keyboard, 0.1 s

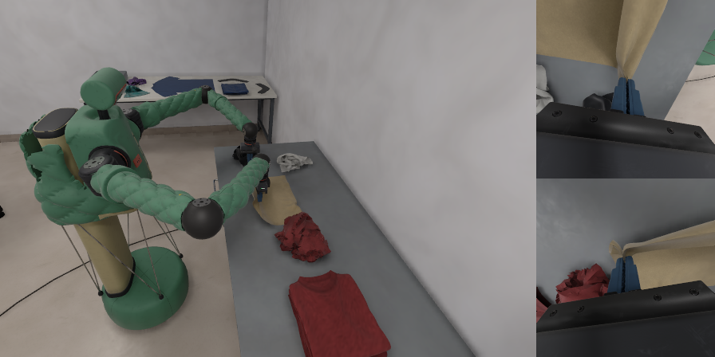R 5 862 1025, 0 100 0, -22 0 98, 2. L -62 873 1378, 1 100 0, -99 1 -15, 2. Base. Camera 1814, 3 58 81, 100 -5 0

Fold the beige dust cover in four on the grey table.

R> a12 f12 s3 x2 L> a12 f12 s3 x2
